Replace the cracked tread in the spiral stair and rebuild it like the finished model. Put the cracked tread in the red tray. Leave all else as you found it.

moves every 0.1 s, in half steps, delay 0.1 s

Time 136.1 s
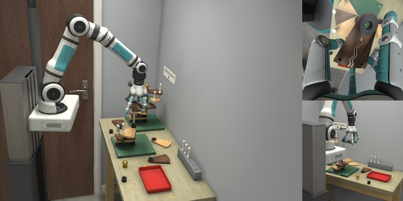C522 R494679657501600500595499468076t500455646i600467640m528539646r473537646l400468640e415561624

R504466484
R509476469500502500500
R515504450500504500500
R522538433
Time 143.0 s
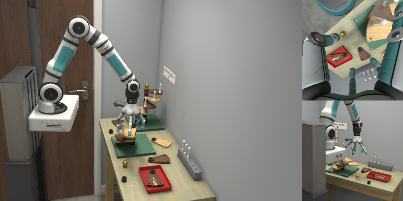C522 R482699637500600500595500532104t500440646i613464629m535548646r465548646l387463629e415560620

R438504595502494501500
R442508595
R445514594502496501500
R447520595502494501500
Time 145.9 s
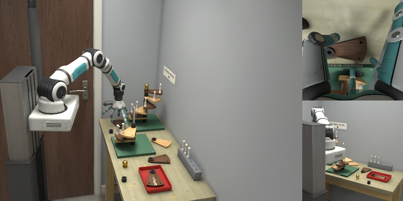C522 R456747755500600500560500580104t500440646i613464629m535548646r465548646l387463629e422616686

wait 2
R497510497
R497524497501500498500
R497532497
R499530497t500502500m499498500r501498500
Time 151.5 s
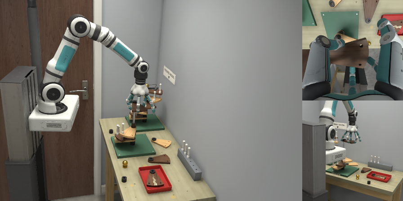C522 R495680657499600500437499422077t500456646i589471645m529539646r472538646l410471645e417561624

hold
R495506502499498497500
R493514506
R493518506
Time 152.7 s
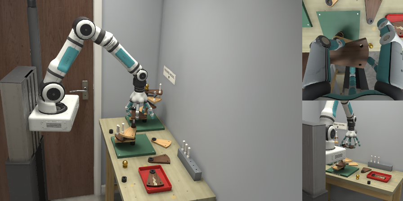C522 R495695658500600499438499422077t500456646i589471645m529540646r472538646l410471645e424566628

R496560498
R497556497
R497550497
R499536497
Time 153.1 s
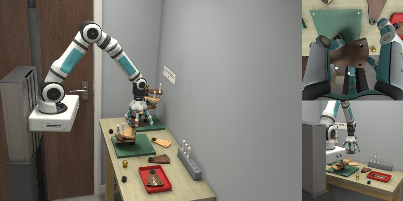C522 R494708658500600499438499422077t500456646i589471645m529540646r472538646l410471645e431571631

R499522497
hold
R496500498
hold
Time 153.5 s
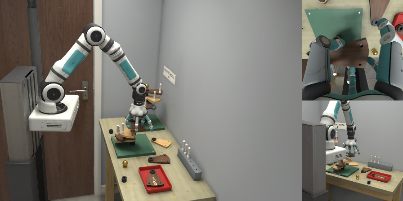C522 R495712658500600499438500422077t500457646i589471645m529540646r472538646l410471645e433572632

hold
R499498497t500514496m489490497r511489497
R499496497500498500500t500505499m496496499r504496499
Rt500499500m500501500r500501500
hold
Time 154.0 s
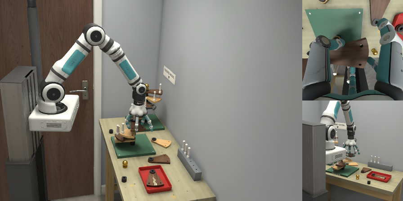C522 R495712658500600500438500421080t500455646i589471645m530541646r471539646l410471645e433572632

Rm500501500r500501500
Rt500499500m500501500
Rt500497500i502499499m502502500r499502500l498500499
Rt500492500i509497495m503504500r497505500l491497495
Ri513496493l487496492
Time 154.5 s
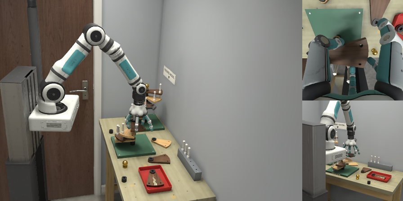C522 R494712658500600499438500421084t500452646i590471644m531543646r470540646l409471645e433572632

R498492499i513496492m501502500r498502500l487496492
R498474499i511496492m500499500l488496491
R499452497500494500500t500502500i512496490m499498500r501498500l488496491
R507432494499468502500t500506500i509497493m497495500r503496500
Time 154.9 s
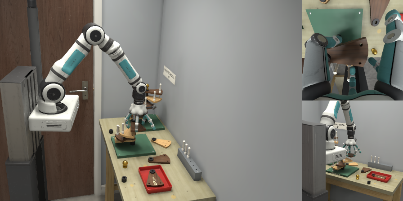C522 R495708659500600499439500421092t500446646i605466635m532545646r468543646l394466635e430570631

R522430490497442503500t500509500m495493500r505493500
R547456481495426502500t500510500m494492500r507491500
R573486472493420501500t500511500m493491500r507491500
R590510467493418501500t500511500m493491500r507491500
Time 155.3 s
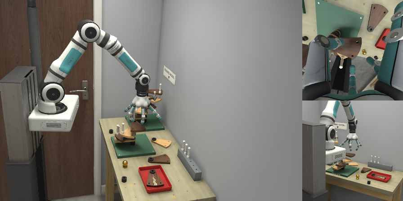C522 R502697656500600497478497402073t500457646i613463629m527537647r474536646l387464629e431570629

R598522464494418499500t500511500m493490500r507491500
R601528462494418498500t500510500m493490500r507491500
R601528462495416496500t500510500m493490500r507491500
R600528460495416496500t500510501m493491500r507491500
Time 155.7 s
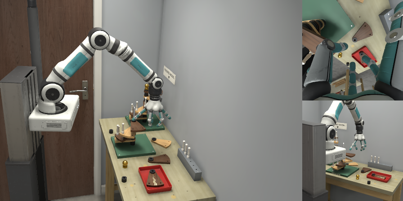C522 R524702648503600493538492408045t500471646i613463629m519526647r482525647l387464629e445581629

R602528461494416493500t500501499m499498499r501498499
R602528461495418491500t500508497i497501502m495493497r505493497l503501503
R601528462497418492500t500503500i500500499m498498500r501498500l500500499
R601528462499416493500t500502501i501500499m498498501r501498501
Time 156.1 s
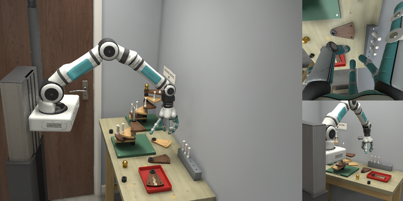C522 R549710639512599494588487454026t500480645i611464631m513518645r488517645l388464630e456594625

R599528462499416493500t500499500m500499500r500499500l499500499
R594528462499422491500t500509495i499500502m495493496r505493496l500499500
R581530467499428491500t500501500i500500501m499499500r501499500l497499497
R550532480501442494500t500505498i497501503m497496498r503496498l499500499
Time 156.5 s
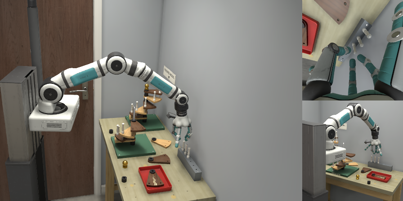C522 R567715633517599501599483503018t500484643i612464630m511514644r490514644l390464632e466611620

R522530490500460496500t500509495i495502504m494492495r505493495l502501502
R506516496500480496500t500496502i501500499m502502501r498503501l497499497
Rt500497502i503499497m501501501r499501501l497499497
Rt500491505i503499497m504506504r496506504
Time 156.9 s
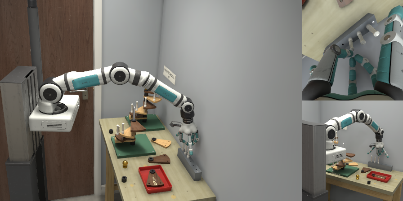C522 R572721631519598505594481528017t500484644i608465633m510513644r490513644l391465633e468617619

R498498499i504499496r498503503l496499496
R498504499i506498494l496499496
R498520499
R498536499l498499498
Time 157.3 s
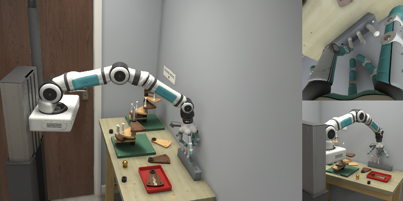C522 R572722631519598505594481528024t500479647i609465633m512516646r488516647l391465633e468618619

R498544499i504499496
R499538497i504499496
R499520497l496499496
hold
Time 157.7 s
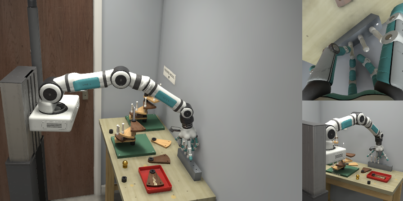C522 R573730631519598505594481528025t500479647i610465632m512516646r488516647l391465633e470623619

R496498498
Rt500502500i503499497m499499500r502498500
Rt500505500m498496500r503496500
Rt500505500r503495500
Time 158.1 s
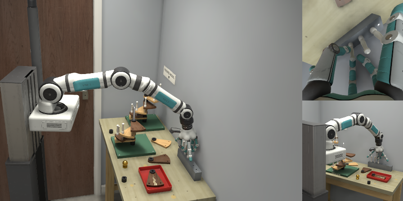C522 R573731631519598505594481527021t500481647i610465632m511515646r489515647l391465632e470623619

Rt500505500m497496500r503495500
Rt500505500m497496500r504495500
Rt500505500m497496500r504495499
Rm497496500
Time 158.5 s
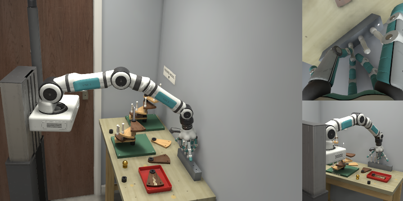C522 R573731631519598505594481527011t500487647i610465632m508511647r492511648l391465632e470623619

Rt500502499m499499499r502497498
Rt500513492i501499499m493491493r508489492l498499498
Rt500523483i498500501m488484486r514482485l501500501
Rt500528478i495501504m485479482r517477480l504501503
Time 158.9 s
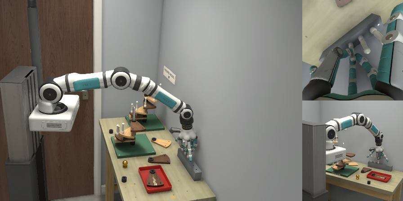C522 R573731631519598505594481527007t500489646i610464632m507509646r493509647l391465633e470623619

Ri494502505l506502504
Rt500523483i494502505m486482485r514479483l506502505
Rt500518488i494502505m489486489r511483488l506502504
Ri494502504r511483487l506502504
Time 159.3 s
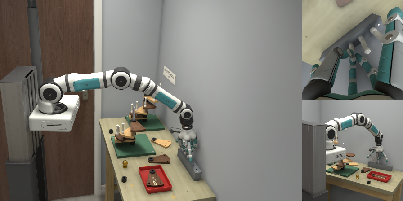C522 R573731631519598505594481527006t500489646i603466637m507509646r494509647l397467637e470623619

R498494499i497501502l503501502
R499482497i498501501
R499468497i497501502
R497450497
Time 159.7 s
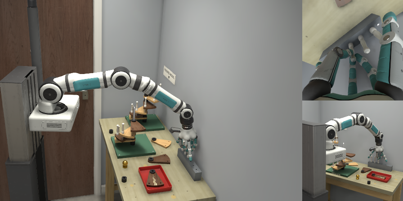C522 R573728631519598505594481527007t500489646i598468641m507510646r493509647l404469642e469621619

R496434498i496501502
R496424498502498501500
R491418501501496503500
R472420503499494502500i497501501l497499498
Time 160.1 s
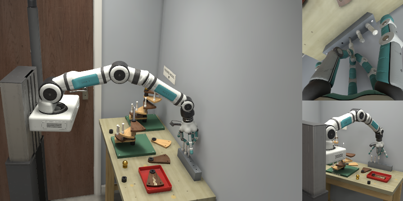C522 R572715631518598506594481528007t500489646i594469643m507509646r493509647l403469642e466612619

R450426509500492500500
R422440515500490500500i497501502
R403454519499490502500t500521485i497501501m488484486r513481485
R395464523498490504500t500523484m487483485r514480484
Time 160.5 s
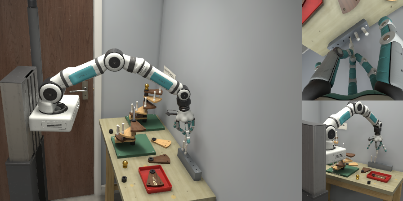C522 R560701634518598506592481534007t500489646i591470644m507509646r494509647l402468641e455591619

R393466522500490504500t500525482m486481484r515478482
R390468523501490503500t500526481m485480483r516478481
R390466523499490502500
R390466523499490502500t500523483m487482485r514480483
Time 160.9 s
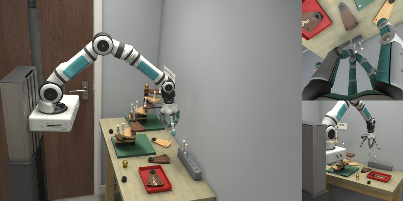C522 R534693640516598507589482542006t500489646i589471645m507509646r494509647l402468641e440575621

R392466524499490502500t500525482m486481484r515479482
R393466522500490504500t500526481m485481483r516478481
R391466521500490504500
R391466521499490502500
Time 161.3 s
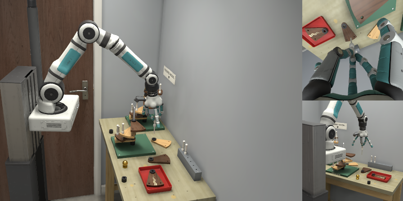C522 R511686645514599508586483548006t500489646i589471645m507509646r494509647l402468641e422563620

R395468523499490502500
R404474520501490503500
R422484515500492504500
R450504509498494504500
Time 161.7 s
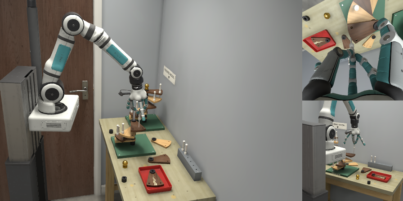C522 R491681650513599508582484554006t500489646i589471645m507509646r494509647l402468641e406557618

R477518503499496502500
R494516499t500521486i499501501m488485487r512481485l499500499
R499504497t500518488i499500501m489486489r511483487
hold
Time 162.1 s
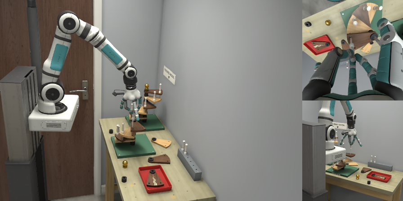C522 R488684651512599508582485556006t500489646i589471645m507509646r494509647l403469642e406557619

Rl497499498
hold
R499502497498498499500
R501508498
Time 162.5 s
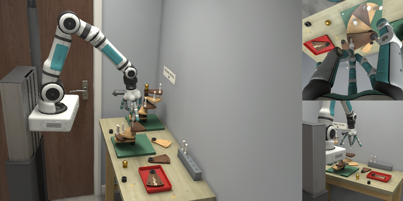C522 R488684651512599508581485556006t500489646i588471646m507509646r493509647l404469642e406557619

R501510498498500499500i501500499
R499510497
R497510497
R497510497
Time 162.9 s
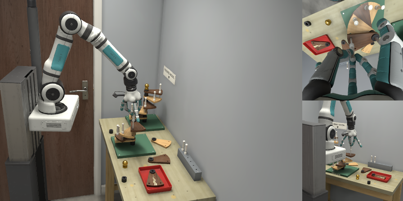C522 R488686651513599507581486556006t500489646i589471645m507509646r493509647l403469642e408558620

R499508497
R499508497
R499510497
R497510497
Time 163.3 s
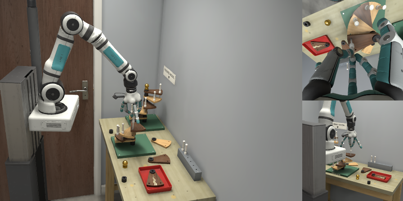C522 R488689651513599507581486556006t500489646i589471645m507509646r493509647l403469642e409558620

R496510498
R496510498
R499510497
R499508497
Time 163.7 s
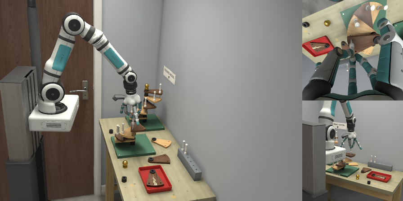C522 R488691651513599507581486556006t500489646i589471645m507509646r493509647l403469642e411559621

R499508497
R496510498
R496510498
R499510497
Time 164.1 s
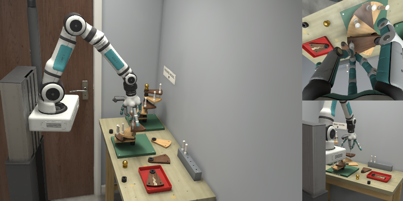C522 R488694651512599507581486556006t500489646i589471645m507509646r493509647l403469642e413560621

R499508497
R499508497
R496508498
R496510498
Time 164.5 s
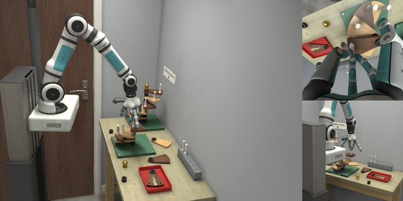C522 R488696651513599507581486556006t500489646i589471645m507509646r493509647l403469642e414560622

R499510497
R499510497
R498508499
R498508499498500499500
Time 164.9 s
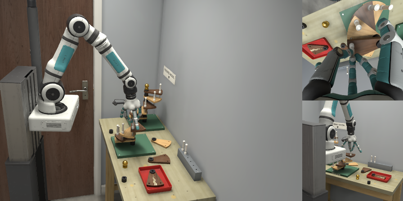C522 R488699651513599507581486556006t500489646i589471645m507509646r493509647l403469642e416561623

R498504499
hold
hold
hold
hold
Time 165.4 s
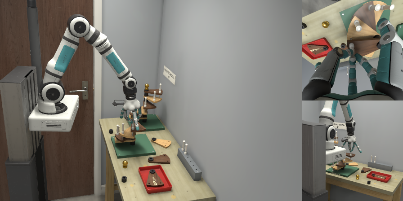C522 R488699651513599506581486557006t500489646i589471645m507509646r493509647l403469642e416561623

hold
R497500497
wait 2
Rt500521486r512482486l497499498
R498498499t500510494m494493495r506491494l499499499
Rt500499500m500499500r500499500l501500500
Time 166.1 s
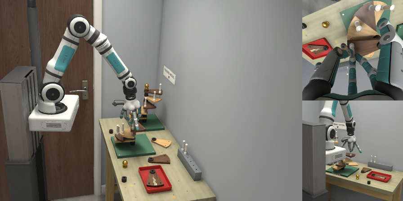C522 R488699651513599506581486557007t500488646i589471645m507509646r493509647l402468641e416561623

Rm500501500r500501500l501500501
Rm500501500r500501500
Rt500500499m500501499r500501499
Rt500499499i502500499m501501499r499501499l497499498
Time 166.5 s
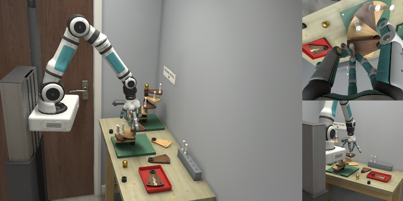C522 R488699651513599506581486557011t500486646i589471645m508511646r492511647l404469643e416561623

Rt500495499i504499498m503504499r496505499l496499497
Rt500493500i512496494m504506500r496506499l491497494
Rt500495501i513496492m503504501r497504500l491497493
R497490497t500498501i515495490l490497492
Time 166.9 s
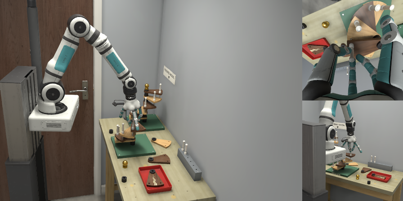C522 R488699651513599506581486557022t500480646i599468640m511515646r489515646l396466637e416561623

R497472497i512496491l492497493
R498456495t500497500m502503500r498503500l494498495
R498446490500502500500t500494500i505498496m504506500r496506500
R498454480499504502500t500491500m506508500r494508500l498499498
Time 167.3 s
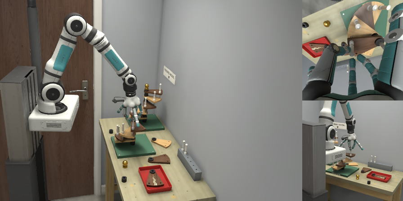C522 R488691650513599506582486556029t500477647i611464631m513518646r487518646l388464630e411559621

R496482457498506504500
R493514434498506504500
R490534415498506504500i501500499
R490542407498508504500l498500498
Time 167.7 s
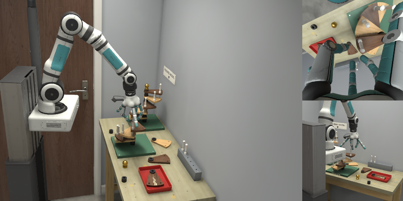C522 R487692638511599505584489553043t500470647i612464630m518524646r482524646l389464631e410558617

R491548405498508504500
R491554409498508504500i502499498
R491558414498508504500l497499497
R492562416497508503500
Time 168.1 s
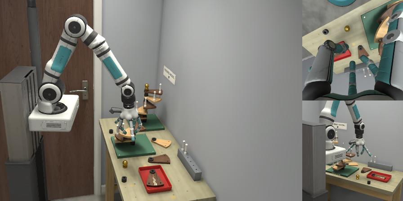C522 R485704618508600504588491548044t500470647i612463630m518524646r482524646l389464631e418561613

R491566418497508503500
R492570423497510503500
R491574424498510504500
R492578427498508504500
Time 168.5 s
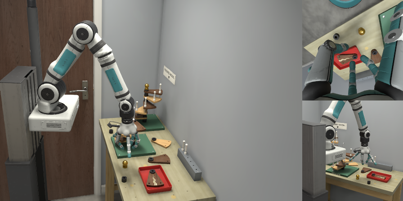C522 R484720602505600502591495542044t500470647i613463629m518524646r482524646l388464630e431568606

R493580430498508504500
R492580438498508506500
R493582451497508503500
R496578468497508503500
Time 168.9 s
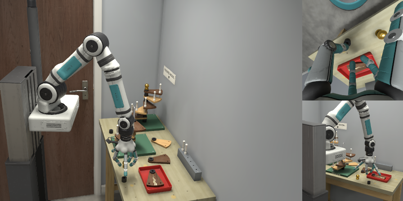C522 R482740588501600501593499536044t500470647i613463629m518524646r482524646l388464630e445580596

R496562483
R499542493499504502500
R499520497
hold
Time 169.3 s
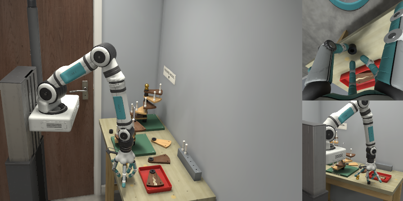C522 R482748586500600500594500533044t500470647i613463629m518524646r482524646l388464630e451588594

hold
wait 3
R499498502
hold
hold
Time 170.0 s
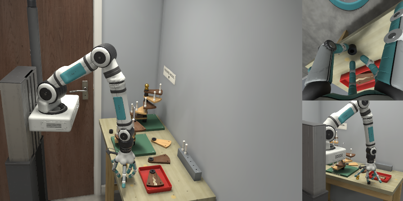C522 R482748586500600500594500533044t500470647i613463629m518524646r482524646l388464630e451588594

R496514498
R494528498
R495534496
R499530497
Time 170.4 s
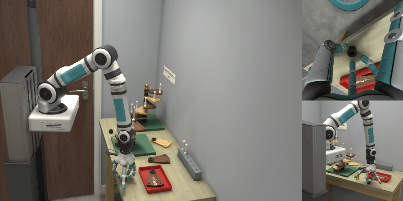C522 R482752586500600500594500534044t500470647i613463629m518524646r482524646l388464630e454592593

R498518499
hold
hold
Rt500502500r501499500l499499499
Rt500505500m498497500r503497500
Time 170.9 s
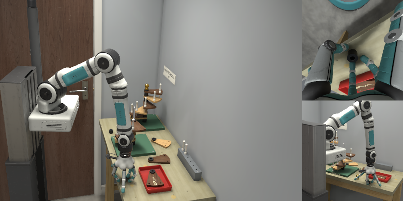C522 R482755586500600500594500533043t500471647i613463629m518524646r482524646l388464630e456594592

Rt500505500
Rt500505500m498497500r503497500l499500499
Rt500505500m498497500r502496500
Rt500505500m498497500r502496500
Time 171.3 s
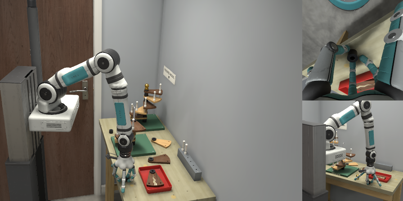C522 R482755586500600500594500533034t500477647i613463629m516521646r485521646l388463630e456594592

Rt500505500m498497500r502496500
Rt500505500m497497500r503496500
Rt500505500m497497500r503496500
Rt500501500m497496500r501500500
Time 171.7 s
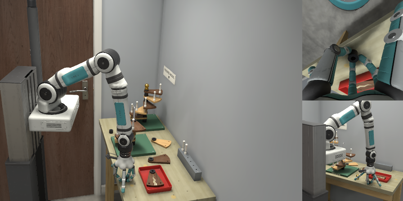C522 R482755586500600500594500533025t500482647i613463629m513518646r487517647l389464631e456594592

Rt500505498i499500501m498497499r503497498
Rt500513493i497501503m494492495r507491494l501500501
Rt500516490i494502506m492490492r509488492l505501504
Rt500515491i493503507l507502506
